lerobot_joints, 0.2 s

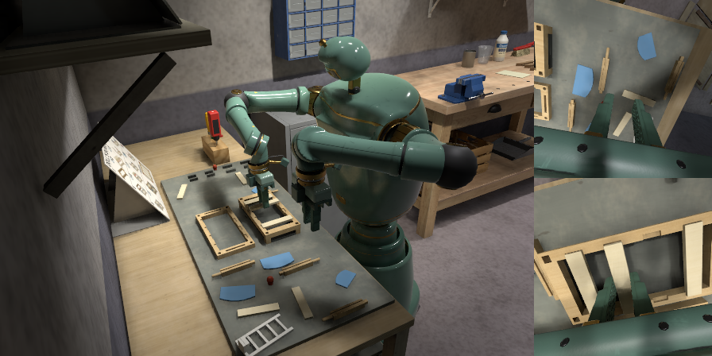R joints 111 19 -101 107 -111 91 -120, 449 -25 66, -2 6 -100, 1 100 6, 21. L joints 141 62 -113 114 -108 113 -170, 461 310 198, 0 0 -100, 1 100 0, 27. Torso joints 214. Base. Camera 852 991 763, -33 -81 -48, -91 41 -7
{"right_j1.pos": 111.2, "right_j2.pos": 19.4, "right_j3.pos": -101.3, "right_j4.pos": 107.3, "right_j5.pos": -111.5, "right_j6.pos": 91.1, "right_j7.pos": -120.1, "right_grip.pos": 19, "left_j1.pos": 140.7, "left_j2.pos": 62.4, "left_j3.pos": -113.1, "left_j4.pos": 113.5, "left_j5.pos": -108.3, "left_j6.pos": 113.3, "left_j7.pos": -169.5, "left_grip.pos": 24, "t1.pos": 214.2, "forward.pos": 0.0, "left.pos": 0.0, "turn_left.pos": 0.0}

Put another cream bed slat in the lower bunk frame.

{"right_j1.pos": 110.3, "right_j2.pos": 20.0, "right_j3.pos": -101.0, "right_j4.pos": 107.0, "right_j5.pos": -110.9, "right_j6.pos": 90.4, "right_j7.pos": -120.7, "right_grip.pos": 0, "left_j1.pos": 140.7, "left_j2.pos": 62.4, "left_j3.pos": -113.1, "left_j4.pos": 113.5, "left_j5.pos": -108.3, "left_j6.pos": 113.3, "left_j7.pos": -169.5, "left_grip.pos": 24, "t1.pos": 214.2, "forward.pos": -0.1, "left.pos": 0.0, "turn_left.pos": 0.0}
